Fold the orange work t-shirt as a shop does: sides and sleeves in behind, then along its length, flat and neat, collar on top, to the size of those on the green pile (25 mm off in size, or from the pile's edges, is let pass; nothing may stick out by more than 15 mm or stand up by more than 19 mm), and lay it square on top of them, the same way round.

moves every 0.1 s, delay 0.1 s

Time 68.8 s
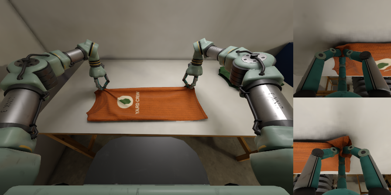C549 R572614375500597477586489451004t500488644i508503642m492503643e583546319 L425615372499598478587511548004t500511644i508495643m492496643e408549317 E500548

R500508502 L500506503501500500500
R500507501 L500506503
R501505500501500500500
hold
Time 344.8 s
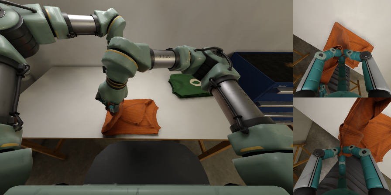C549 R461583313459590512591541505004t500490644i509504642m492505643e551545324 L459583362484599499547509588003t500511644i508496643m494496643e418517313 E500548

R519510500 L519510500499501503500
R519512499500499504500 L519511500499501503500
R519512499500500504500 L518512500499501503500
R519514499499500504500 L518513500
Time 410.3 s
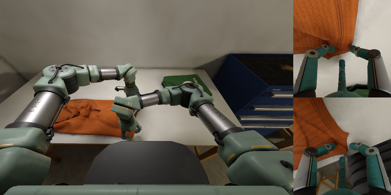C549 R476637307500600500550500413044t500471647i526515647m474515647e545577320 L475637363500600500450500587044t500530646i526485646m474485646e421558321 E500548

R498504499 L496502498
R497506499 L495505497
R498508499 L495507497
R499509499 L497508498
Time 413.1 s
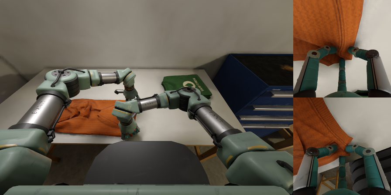C549 R474644308499600501550501413022t500478644i515509643m485509643e544581319 L472643364500600500450500587035t500525646i521488645m477487646e421562321 E500548

R501501498t500502501i500500501m500500501 Lt500495499i494504498m509505497
Rt500500501i502501501m498501501 L499503498t500491497i488507495m514508494
Rt500499502i503502502m497502502 Lt500491497
Ri503502502 Lt500493498i491505497m509505497
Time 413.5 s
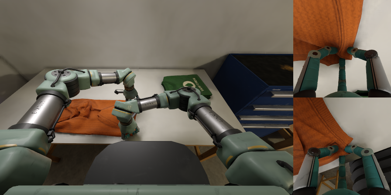C549 R474644308499600501550501413019t500480644i514508643m486508643e544581319 L472644363500600500450500587024t500521645i517490644m484491644e420562321 E500548

R501502497i503502502m498501502 Lt500497500i497502500m503501500
R500502497t500500501i500500501m500500501 Li500500501m500500501
Rt500501500i498499499m502499499 L500500498t500500502i501500502m499499502
Rt500502500i496498499m504498499 Li501499502m498499502
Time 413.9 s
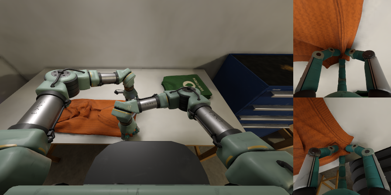C549 R474644308499600501550501413022t500481645i516509645m483510645e543581319 L472644363500600500450500587011t500516643i511494642m490494642e420562321 E500548

R500502498t500505499i493496497m507496497 L499501498t500501501
Rt500506498i492496496m508495496 Lt500500501
Rt500510496i489494494m511493494 Lt500501501i501500501m499500501
R500501497t500508497i492496496m508495496 L499501497i502499501m499499501
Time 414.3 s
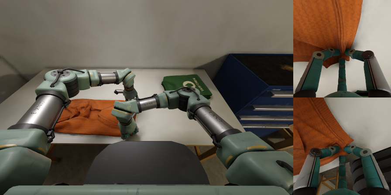C549 R474644308499600501550501413012t500484644i511506643m489507643e543581319 L472644363500600500450500587012t500515644i511493644m488493644e420562321 E500548

Rt500507497i492496496m509495496 Lt500500501i501500501m500500501
R500501498t500507498i492496496 L498501498t500498500i498502500m503502499
Li498502499
Rt500511496i488494493m512493493 Lt500495498i494505497m507505496
R500501498 Lt500495498i494505497m507504496
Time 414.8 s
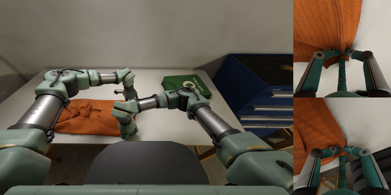C549 R474644308499600500550501413008t500486644i510505643m490506643e543581319 L472644363500600500450500587011t500514645i510493644m489494644e420562321 E500548

Rt500513493i484492490m516490490 L499501498t500492496i490507494m511506494
R499501498 L499501498
Rt500516491i480489487m520488486 L498501498t500489495i485509491m515508491
Rt500517491i480489486 Lt500488494i485509490m515508490
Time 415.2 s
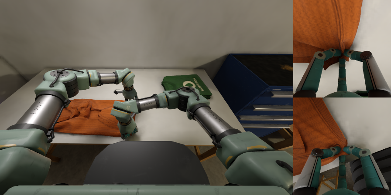C549 R473644308499600500550501413007t500487644i509505643m490506643e543581319 L471644363500600500450500587005t500511643i509495643m492496643e419562321 E500548

Rt500517490m521488485
Ri479489485 Lt500487493i483510488m517510488
R500501497t500517490 L499500498t500486492i481511487m519510487
R499501497 Lt500485491i480511485m520511485
L498500498t500484491i479512485m521512485
Lt500484490i479512484
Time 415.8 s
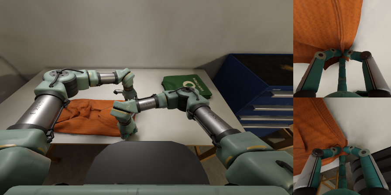C549 R473644308499600500550501413006t500488644i509504643m491506643e542581319 L471644363500600500450500587003t500510644i508495643m492496643e419562321 E500548

R500500498 Lm521512484
hold
hold
L499500499500500501500
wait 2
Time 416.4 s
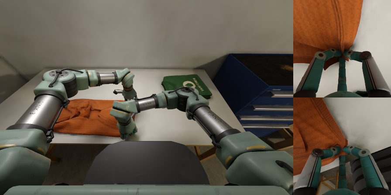C549 R473644308500600500550500413006t500488644i509504643m491506643e542581319 L471644363500600500450500587003t500510643i508495643m492496643e419562320 E500548

hold
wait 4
R500493498501500501500e501501500 L499493498501500500500
R500485497502500502500 L499485499503500499500
R499478497503499502500 L499477499504500499500
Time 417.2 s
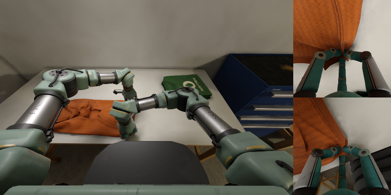C549 R473643307499600501550501413006t500488644i509504643m490506643e542581319 L470643363500600500450500587003t500510644i508495643m492496643e419561320 E500548

R499473498503499503500m521488485 L499472500505500498500
R500471497503499503500 L500470499505501498500
R500470497503500503500 L500469499505501498500
R500468498503500503500 L501468499504501499500
